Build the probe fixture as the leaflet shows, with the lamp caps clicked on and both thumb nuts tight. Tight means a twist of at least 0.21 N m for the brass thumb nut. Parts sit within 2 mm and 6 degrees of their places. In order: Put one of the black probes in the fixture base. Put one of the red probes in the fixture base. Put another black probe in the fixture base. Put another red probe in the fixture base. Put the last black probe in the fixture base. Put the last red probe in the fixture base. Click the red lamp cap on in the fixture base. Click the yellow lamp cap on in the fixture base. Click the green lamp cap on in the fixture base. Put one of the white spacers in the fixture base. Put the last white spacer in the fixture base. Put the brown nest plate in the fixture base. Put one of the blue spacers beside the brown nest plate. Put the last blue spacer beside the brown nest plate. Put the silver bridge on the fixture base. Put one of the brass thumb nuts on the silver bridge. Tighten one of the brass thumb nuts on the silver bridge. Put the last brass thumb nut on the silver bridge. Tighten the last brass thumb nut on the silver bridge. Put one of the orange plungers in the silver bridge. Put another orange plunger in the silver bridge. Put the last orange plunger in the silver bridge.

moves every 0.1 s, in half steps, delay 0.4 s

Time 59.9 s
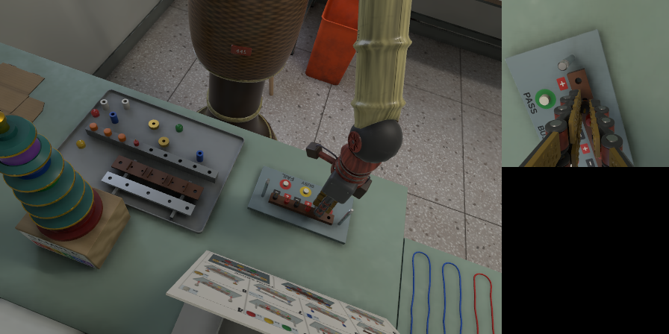C557 R566671331500600500445500416010e545526403

R497500504
R497502504
hold
R498502501
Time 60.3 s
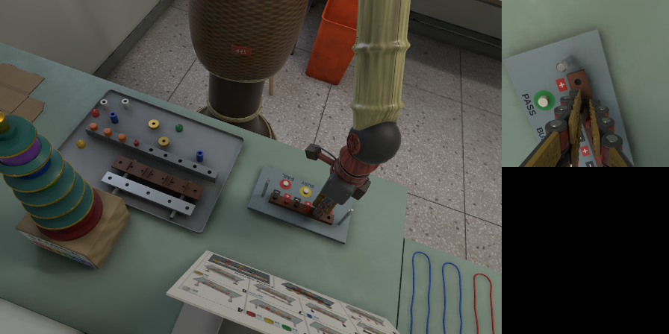C557 R566672331500600500445500416010e546527402

R498502501
R497504504
R497504504
R497502504
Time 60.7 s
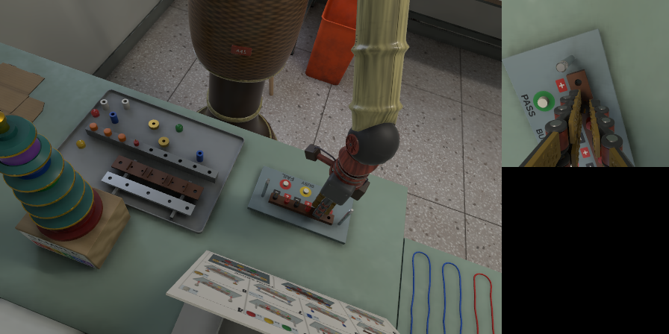C557 R566672331500600500445500416010e546527402

hold
hold
R497500504500500500519
hold
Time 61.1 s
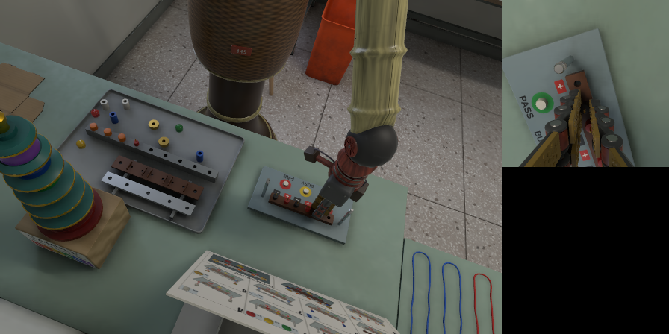C557 R566674331500600500445500416010e546528402

hold
hold
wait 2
R499496503
hold
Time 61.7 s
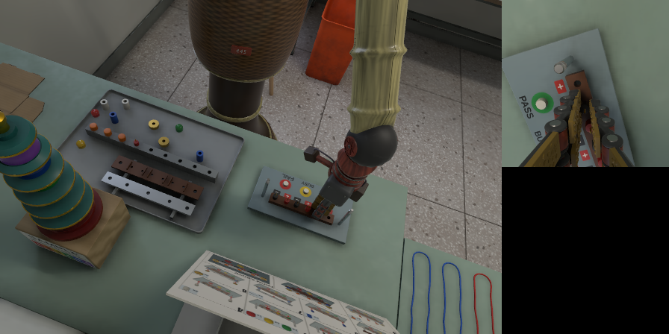C557 R566674331500600500445500416012e546529402

R499496503
hold
hold
R498494501
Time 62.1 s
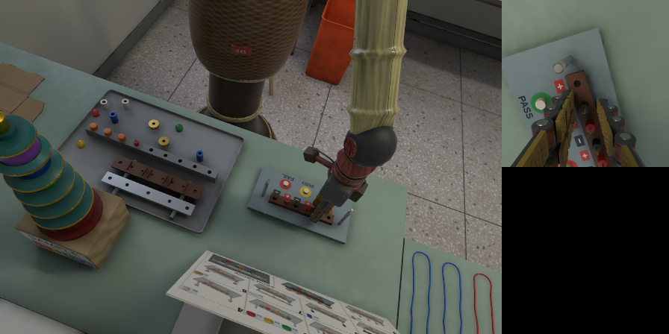C557 R566674331500600500445500416028e546529402

R498484501
R498466501
R499442503
R499418503
R491408505
R479410507502498499500
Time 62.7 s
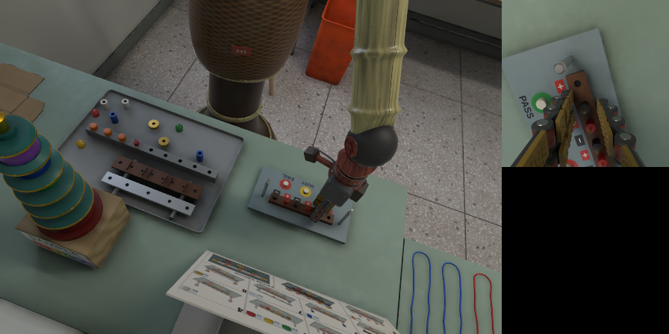C557 R566673331500600500445500416029e546528402

R457424513502496499500
R434442521
R414460530501496502500
R403474535501494502500
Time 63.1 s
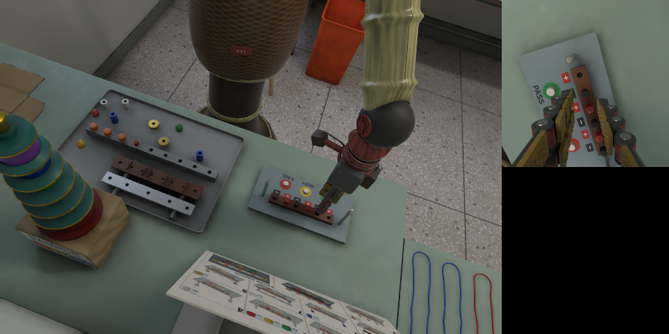C557 R565656332500600500445500416029e543514408

R400484537500494500500
R399492535500496500500
R399496535501496502500
R397502536503494501500
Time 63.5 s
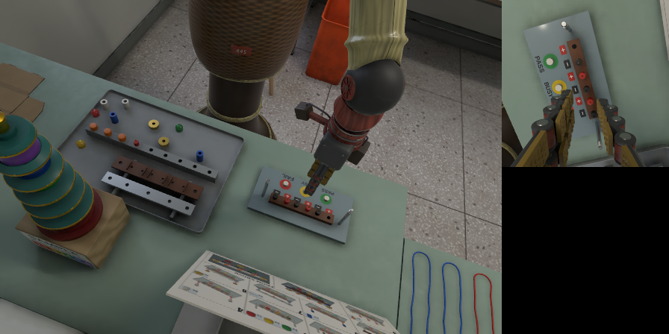C557 R553646336500600500448500415029e536505413

R399502535501494502500
R398502538501494502500
R398502538501494502500
R399502535500494500500
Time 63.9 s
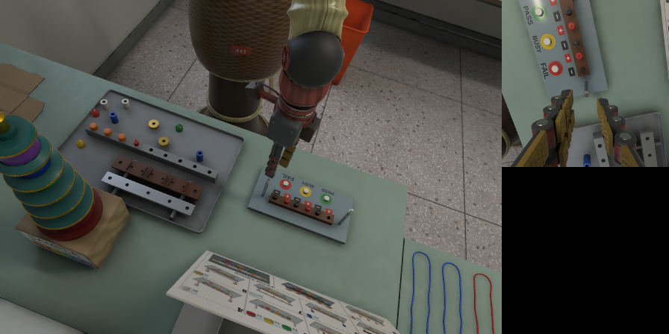C557 R531644344500600500451500413029e525499417

R399504535500494500500
R399502535501494502500
R400504537501494502500
R399506535499494503500
